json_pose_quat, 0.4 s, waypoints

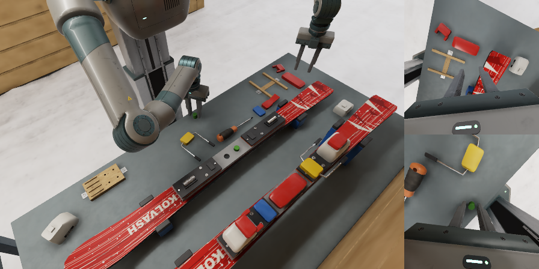R 267 3 26, 0 0 -100, -86 -50 0, 34. L 450 475 144, 0 0 -100, 86 51 0, 45. Base. Camera 833 -361 801, -48 33 -81, 62 78 -4
{"right": {"position": [0.267, 0.003, 0.026], "rotation": [0.000, -0.867, 0.499, 0.000], "gripper": 0.034}, "left": {"position": [0.450, 0.475, 0.144], "rotation": [0.001, 0.496, 0.869, 0.000], "gripper": 0.045}, "base": [0.000, 0.000, 0.000]}

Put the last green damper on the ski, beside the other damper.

{"right": {"position": [0.268, 0.003, 0.030], "gripper": 0.000}}
